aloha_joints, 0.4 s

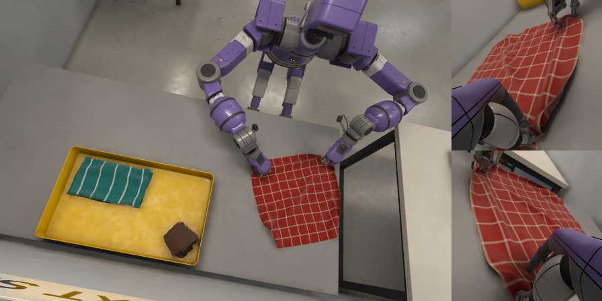R joints 113 40 -80 84 95 -57 -24, 604 -94 815, 0 -1 -100, 44 90 -1, 13, tips 15 35 124, 15 82 125, 6 43 74, -10 40 66. L joints 102 69 -73 124 62 -59 33, 499 198 814, -1 1 -100, -90 44 1, 0, tips 16 -47 124, 15 -61 125, 7 -44 71, -10 -40 62. Torso joints 290. Base. Camera 985 -297 1882, -37 5 -93, -17 98 12
[1.779, 1.196, -1.269, 2.164, 1.076, -1.036, 0.575, 0.00, 0.016, -0.047, 0.124, 0.015, -0.061, 0.125, 0.007, -0.044, 0.071, -0.010, -0.040, 0.062, 1.974, 0.693, -1.397, 1.464, 1.657, -0.999, -0.426, 0.13, 0.015, 0.035, 0.124, 0.015, 0.082, 0.125, 0.006, 0.043, 0.074, -0.010, 0.040, 0.066, 0.290, 0.000, 0.000, 0.000]

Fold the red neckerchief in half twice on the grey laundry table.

[1.775, 1.194, -1.274, 2.160, 1.075, -1.038, 0.573, 0.00, 0.017, -0.069, 0.113, 0.019, -0.038, 0.115, 0.007, -0.044, 0.067, -0.010, -0.041, 0.057, 1.969, 0.690, -1.400, 1.459, 1.654, -0.998, -0.427, 0.21, 0.014, 0.023, 0.124, 0.019, 0.073, 0.125, 0.006, 0.043, 0.074, -0.010, 0.039, 0.066, 0.289, 0.000, 0.000, 0.000]
